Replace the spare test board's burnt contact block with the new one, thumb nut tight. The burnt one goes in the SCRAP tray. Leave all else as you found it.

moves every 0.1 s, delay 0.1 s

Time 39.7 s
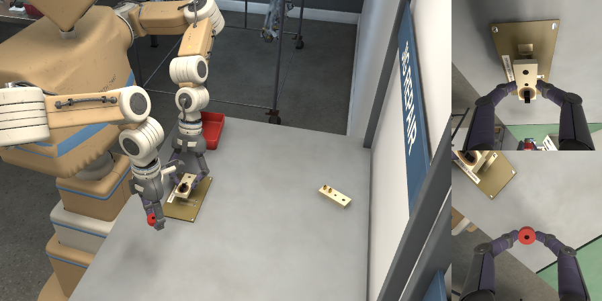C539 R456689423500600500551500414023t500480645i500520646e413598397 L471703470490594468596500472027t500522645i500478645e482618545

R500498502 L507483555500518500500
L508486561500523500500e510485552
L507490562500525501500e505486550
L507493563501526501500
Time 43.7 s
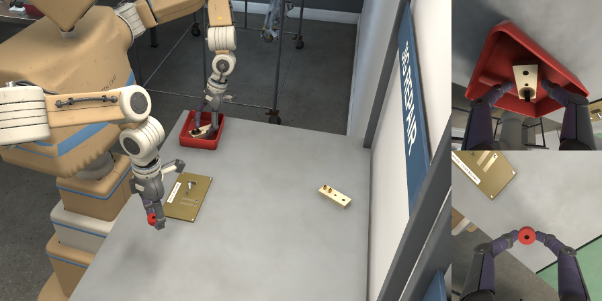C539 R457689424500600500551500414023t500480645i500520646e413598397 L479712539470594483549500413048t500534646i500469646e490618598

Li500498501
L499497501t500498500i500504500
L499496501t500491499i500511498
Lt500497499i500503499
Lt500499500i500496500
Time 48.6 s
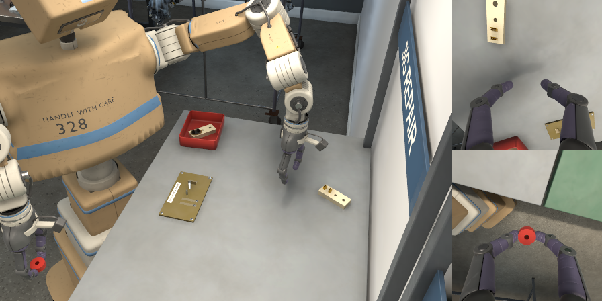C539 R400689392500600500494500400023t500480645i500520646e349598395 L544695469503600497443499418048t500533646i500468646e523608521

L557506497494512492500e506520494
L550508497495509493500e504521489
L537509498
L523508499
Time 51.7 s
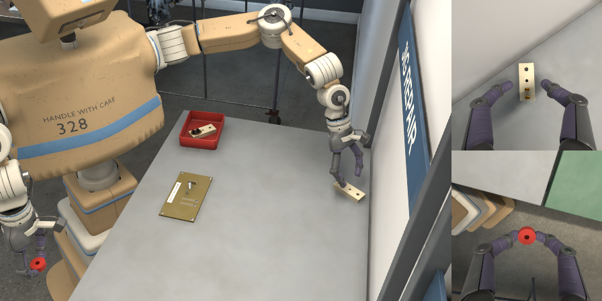C539 R400688392499600500494500400023t500480645i500520646e349598395 L583703473528591468425500434048t500533646i500468646e531623538

L500513501
L499515501t500499500i500501500
L499514500t500495499i500507499
L499511500t500495500i500504500
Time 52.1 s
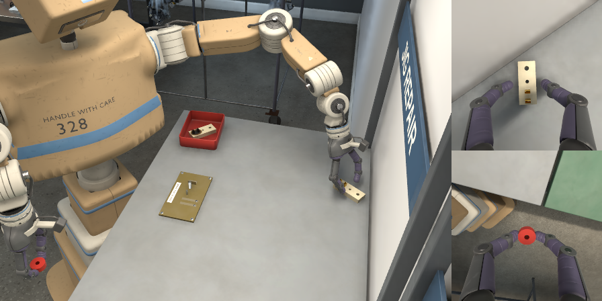C539 R400688392499600500494500400023t500480645i500520646e349598395 L583709473528591469425500434047t500532646i500469646e531626537

L498506501t500496500
L498502501t500486496i500520494
L499500500t500496500i500504500
L499499500t500497501i500499501
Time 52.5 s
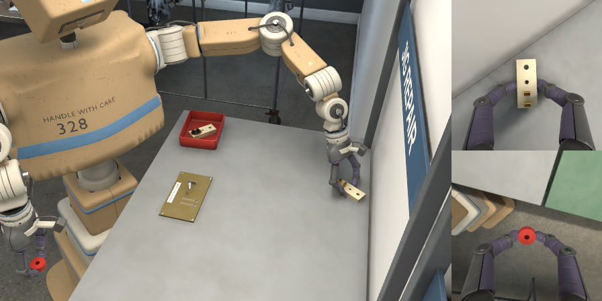C539 R400688392499600500494500400023t500480645i500520646e349598395 L583713473528591468425500434030t500524645i500478645e532628536

Lt500489497i500516495
Lt500475489i500537482
Lt500467482i500549469
Lt500469484i500546472
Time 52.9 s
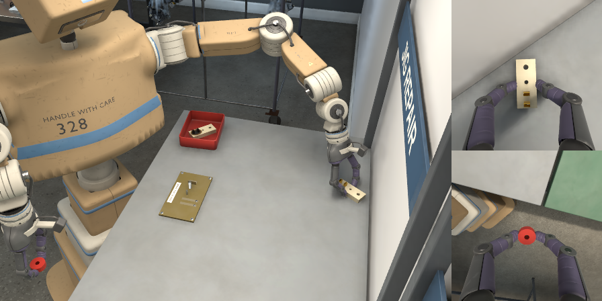C539 R400689392499600500494500400023t500480645i500520646e349598395 L583713473528591468425500434027t500522645i500478645e532628536

L498496501i500545473
L495488500500498500500t500470486i500544475
L488481500500495500500t500471486i500543475
L469480499500487500500i500543476e499492506
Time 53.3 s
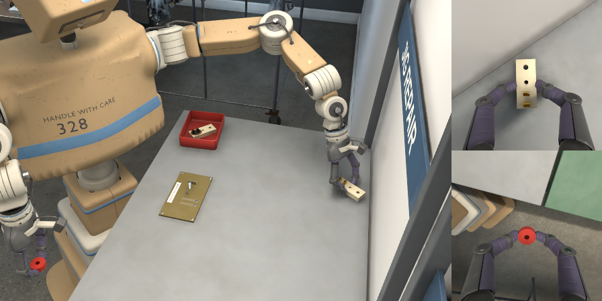C539 R400688392499600500494500400023t500480645i500520646e349598395 L582710473529591469427500432027t500521645i500478645e532627537

L449481497500478501500t500472486e499493501
L439484496501471501500e497489485
L437488496501466500500e493482464
L436491495501461500500e486478444
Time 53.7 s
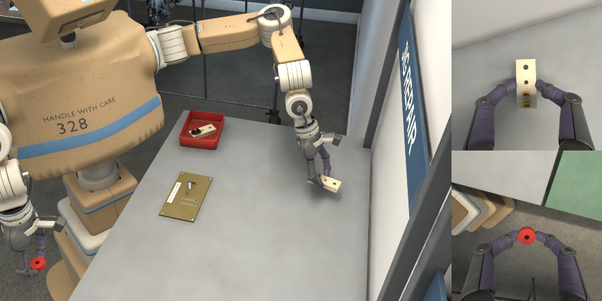C539 R400688392499600500494500400023t500480645i500520646e349598395 L561703472537591481455499411027t500521645i500478645e531622538

L436492495501458500500e475472432
L436493496501456500500e464471429
L435494497501453500500e453471431
L437495497501454501500e449478441
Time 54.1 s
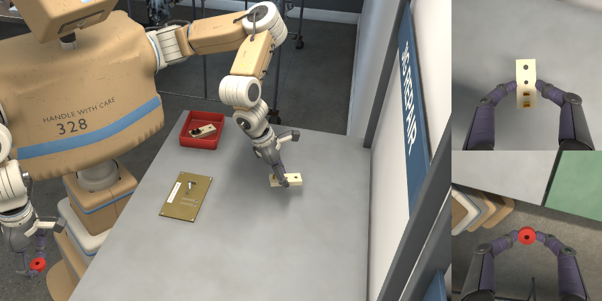C539 R400689392499600500494500400023t500480645i500520646e349598395 L534700470542591506515499401027t500521645i500478645e521611512

Rt500517494i500472486 L436495497501454501500e448483450
L437497497501457501500e454491461
L437498497500459501500e462498470
Rt500519493i500473487 L437500498500462501500e471504477
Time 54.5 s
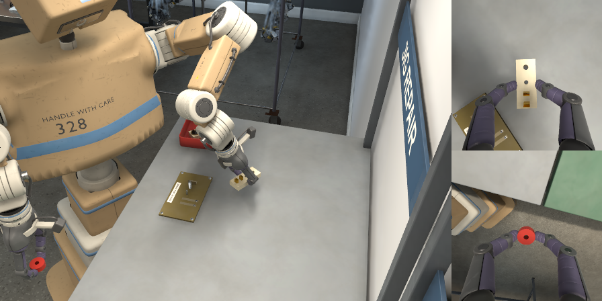C539 R400689392500600500494500400023t500479646i500518645e349598395 L507699469530591530572499431027t500521645i500478645e500603491

L437501498501467501500e475506481
L442502499501475501500e479507484
L447504499500482501500e483508487
L460505499500490501500
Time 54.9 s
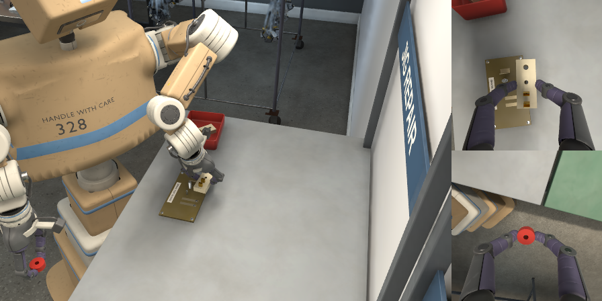C539 R400689392500600500494500400023t500479646i500518645e349598395 L481700468515591540595499468027t500521645i500478645e489604483

L474505501
L485504501
L492504501t500473487i500542476
L496503501
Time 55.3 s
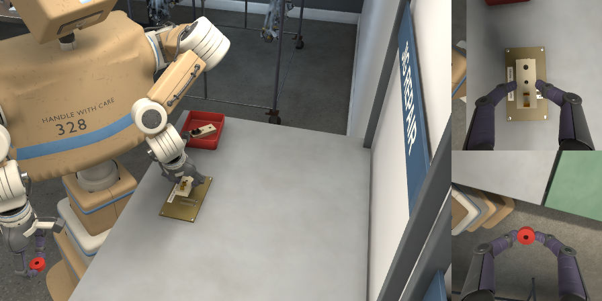C539 R400689392500600500494500400023t500479646i500518645e349598395 L471702468512590541596499473027t500521645i500478645e485607480

hold
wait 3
L500500502
L501500502
L502499502
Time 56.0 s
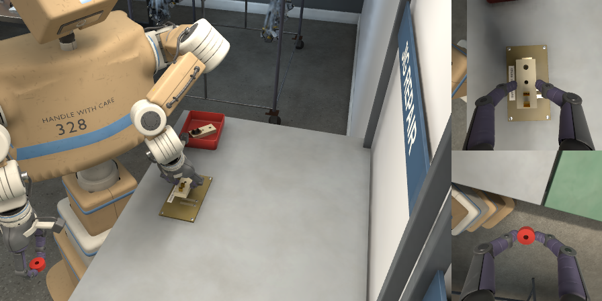C539 R400689392500600500494500400023t500479646i500518645e349598395 L470703468512591541596500473027t500521645i500478645e485608479

hold
hold
Rt500520492i500474488 L500499502
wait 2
L500500501
hold
